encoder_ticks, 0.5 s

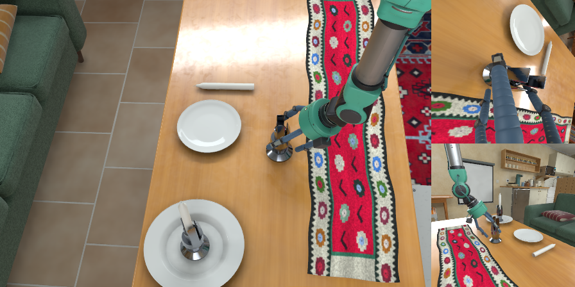R joints 18 31 65 77 0 -28 -90, 683 -213 622, 55 -18 -82, 78 -25 57, 98. Torso joints 149. Camera 708 576 1828, 12 -53 -84, -99 -9 -8
2254,2400,2791,2922,2047,1729,1025,98,149

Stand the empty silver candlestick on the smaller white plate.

2254,2399,2792,2922,2046,1724,1026,40,149
